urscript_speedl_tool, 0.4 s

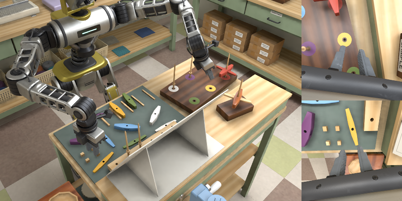R -212 848 675, 0 100 0, 80 0 -61, 27. L 276 818 1096, 41 90 16, 33 1 -94, 29. Base. Camera 964, 0 67 74, 100 0 0

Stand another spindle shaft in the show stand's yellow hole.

speedl(in_tool([-0.024, 0.019, 0.008, 0.01, -0.01, -0.07]), a=5) # right
rq_move(194) # right
speedl(in_tool([-0.134, 0.097, -0.101, -0.31, 0.00, 0.61]), a=5) # left
rq_move(187) # left
set_base([0.000, 0.000, 0.000])
